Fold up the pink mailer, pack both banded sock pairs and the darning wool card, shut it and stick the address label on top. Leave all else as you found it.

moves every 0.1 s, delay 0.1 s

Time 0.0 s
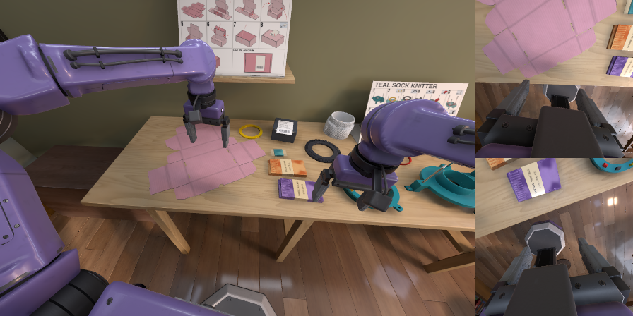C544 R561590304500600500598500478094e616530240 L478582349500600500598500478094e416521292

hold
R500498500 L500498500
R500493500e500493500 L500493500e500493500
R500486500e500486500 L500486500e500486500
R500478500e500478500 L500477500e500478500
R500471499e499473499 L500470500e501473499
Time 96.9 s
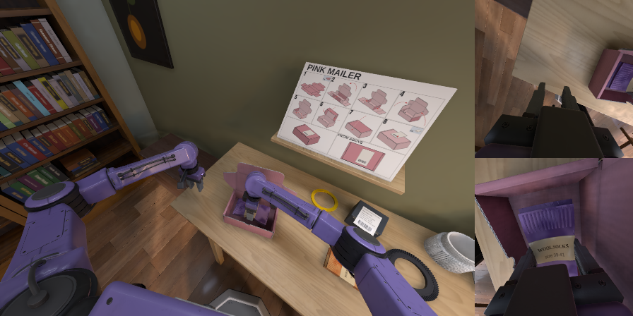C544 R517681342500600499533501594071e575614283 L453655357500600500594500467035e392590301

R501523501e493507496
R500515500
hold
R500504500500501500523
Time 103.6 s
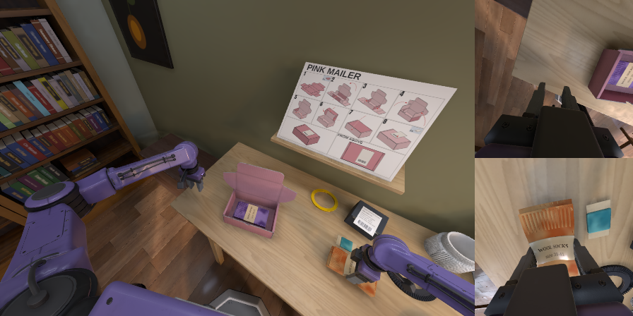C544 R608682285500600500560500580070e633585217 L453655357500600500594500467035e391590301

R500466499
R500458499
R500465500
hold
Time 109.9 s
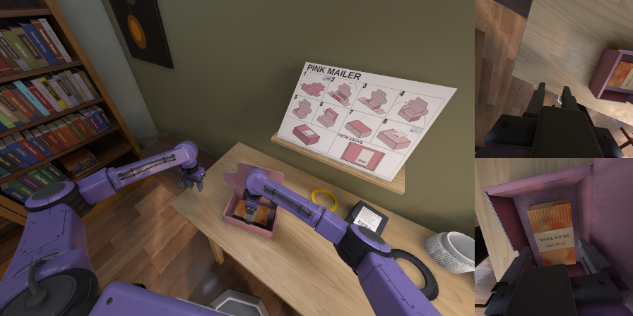C544 R517673341500600500533500594094e578611283 L453655357500600500594500467035e392590301

R539476477500503500496e545493486
R555483470499504500500e557495476
R563487467499505500497e561494469
R565489466499505499500e559492464
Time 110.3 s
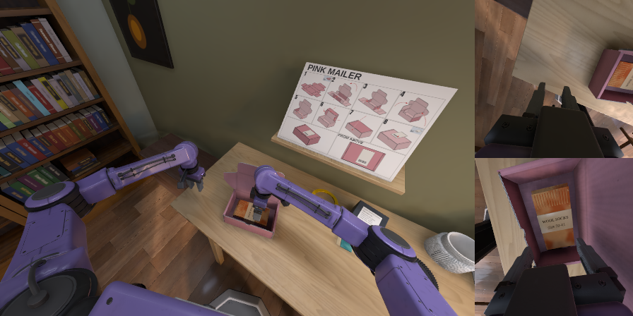C544 R526664335499600501535500594087e590609280 L453655357500600500594500467035e392590301

R566491467499505499497e557490459
R567494470499505499500e552489456
R568498473499505500497e547489454
R570502477499505500500e541489453
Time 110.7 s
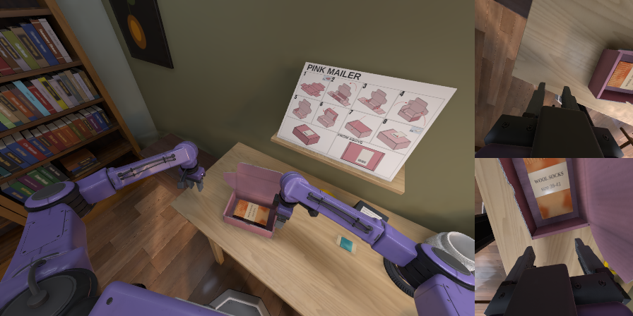C544 R546660325500600501541499591081e609606268 L453655357500600500594500467035e392590301

R572506481499505500496e536488452
R573508483499505500500e531487453
R572509484499504499497e527485455
R572509485499504499500e523484458
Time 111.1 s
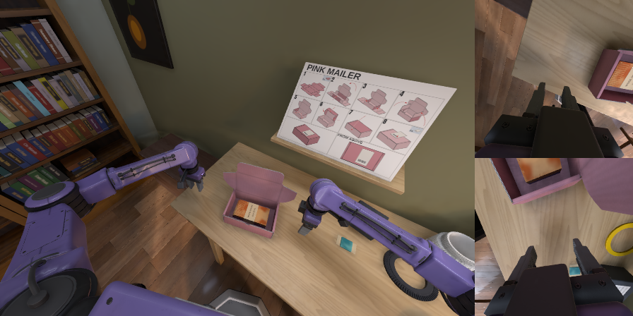C544 R568661319499600500545500589074e621603253 L453655357500600500594500467035e391590301

R572508485500505499497e520482459
R573508485500505500500e517482461
R572509485500505500496e514482464
R571512485500505500500e510485469
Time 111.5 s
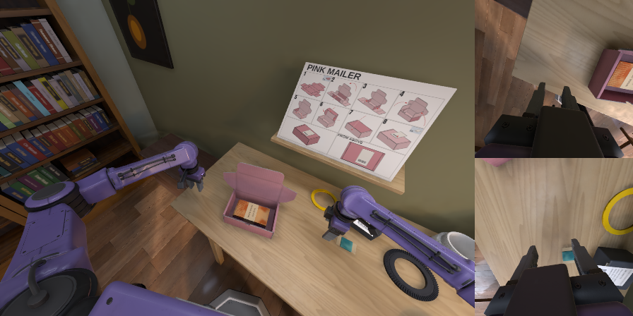C544 R592664314500600500550500587068e628597239 L453655357500600500594500467035e392590301

R567517486500505500500
R551529489
R533539493
R516534496500501499500
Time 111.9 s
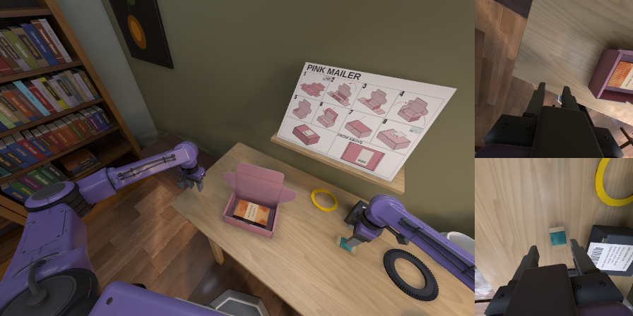C544 R613669310499600500554501584064e631593231 L453655357500600500594500467035e391590301

hold
hold
hold
hold
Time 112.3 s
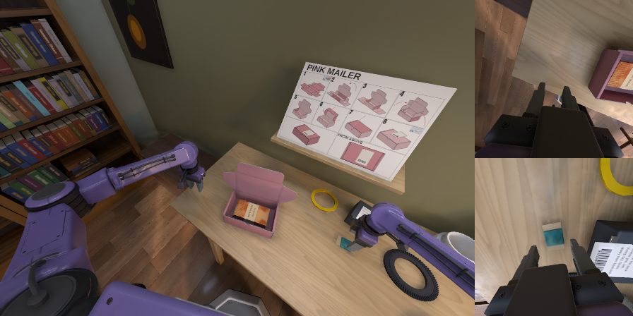C544 R617678309500600500555500584064e630595231 L453655357500600500594500467035e391590301

hold
R500515500
R500529501
R500534501
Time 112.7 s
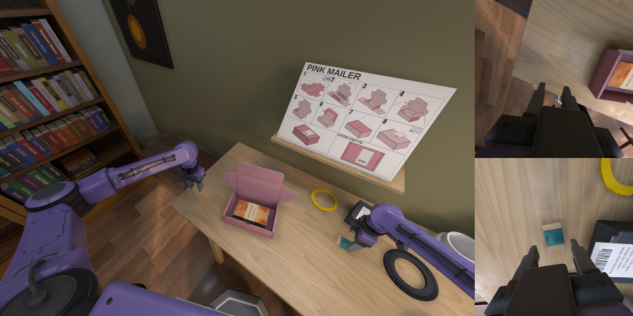C544 R617679309500600500555500584064e630595231 L453655357500600500594500467035e392590301

R500530501e494515505
R500522500
R500516499
R500510500
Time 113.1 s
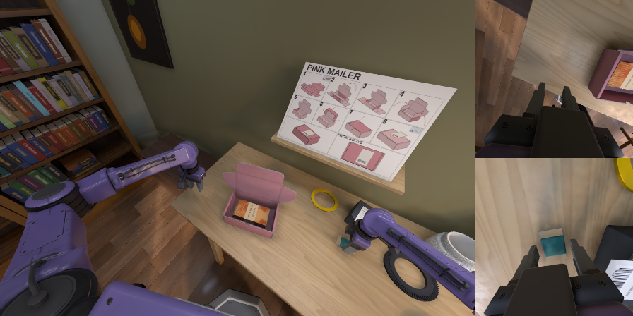C544 R617689309500600500555500584064e628600233 L453655357500600500594500467035e391590301

hold
R500502500
hold
hold
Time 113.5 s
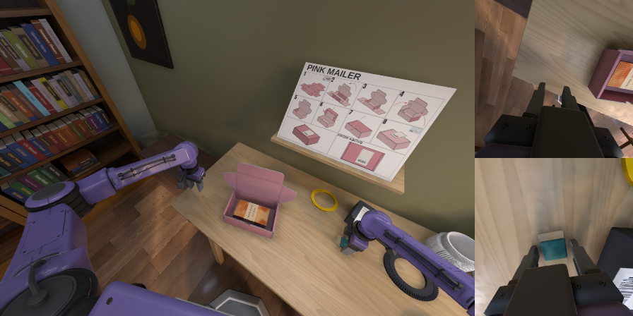C544 R617691309500600500555500584064e628601234 L453655357500600500594500467035e392590301

hold
R500501500500500500460
R500501500500500500460
R500501500500500500460
R500501500500500500490
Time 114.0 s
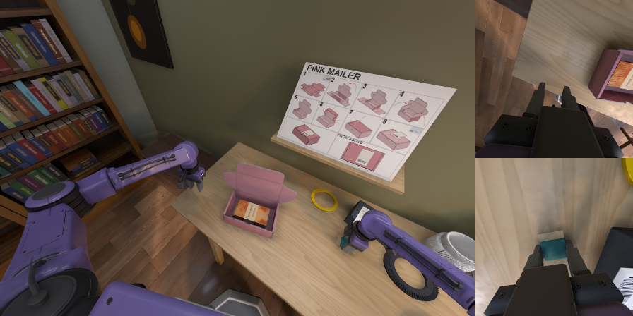C544 R617691309500600500555500584046e628601234 L453655357500600500594500467035e392590301

R500499500500500500490
R500492500500500500490
R500482500
R500467500
R500456500
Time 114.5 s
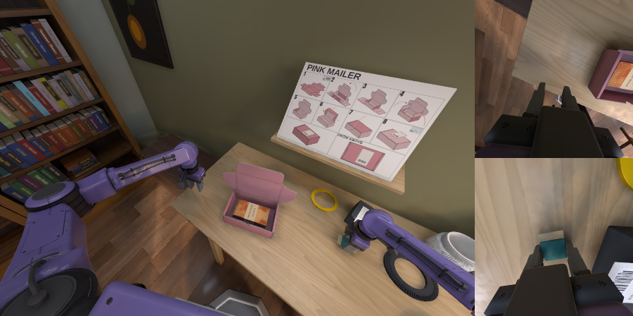C544 R617688309500600500555500583046e628600233 L453655357500600500594500467035e391590301

R500448500e507481491
R500448500
R500461500
hold
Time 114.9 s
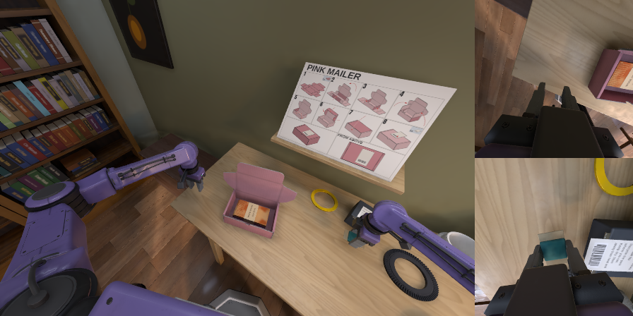C544 R617672309500600500555499583046e631594230 L453655357500600500594500467035e392590301

hold
hold
hold
hold
R478493503500499500500
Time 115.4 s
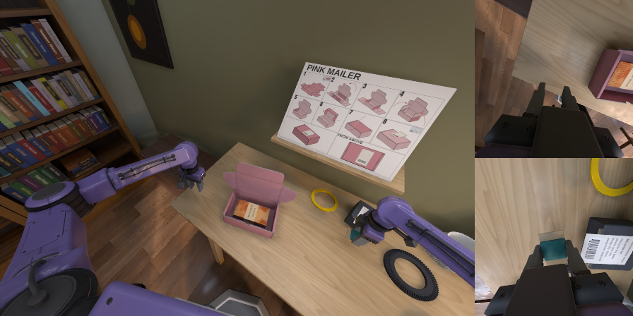C544 R617669309500600500555500584046e631592229 L453655357500600500594500467035e392590301

R455487506500497500500
R436482508500496500500e495510519
R429480510500495500500e493513524
R428481510500495500500e490515530
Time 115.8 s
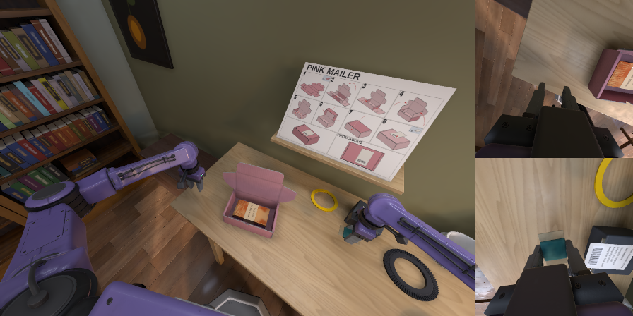C544 R606666311500600500553500585046e630593232 L453655357500600500594500467035e391590301

R428480510500495500500e488515534
R428481510500495500500e485514538
R428481510500495500500e481514543
R428484513500495501500e476513547
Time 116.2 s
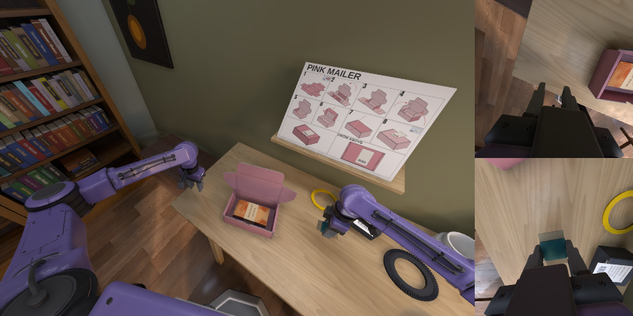C544 R583660314500600500549500587046e627598243 L453655357500600500594500467035e391590301

R429488516500495500500e471513550
R430494521500495501500e465512552
R431499525500495500500e459513552
R431503528500495500500e454512550
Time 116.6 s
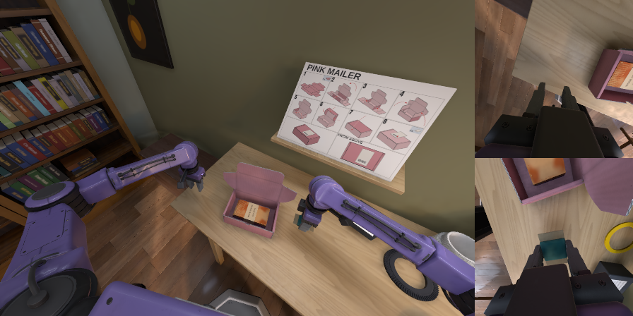C544 R561655319500600500544500590046e619602258 L453655357500600500594500467035e392590301

R431505529501495500500e448511548
R430506530501495501500e445509544
R431507531501495501500e441507540
R431507531501495501500e437505536
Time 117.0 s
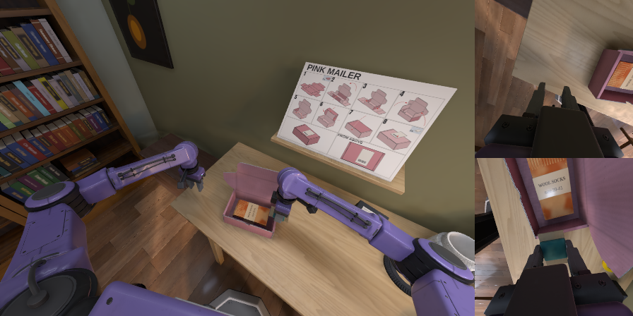C544 R539657328500600499539501592046e603605274 L453655357500600500594500467035e392590301

R435507529501495500500e437503530
R453505521e454502519
R473502512
R490501505501499501500
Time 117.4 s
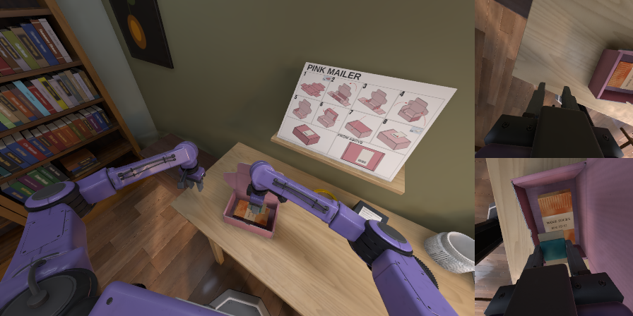C544 R518659337501600499534501594046e583606284 L453655357500600500594500467035e392590301

R498500501
hold
hold
R501517504
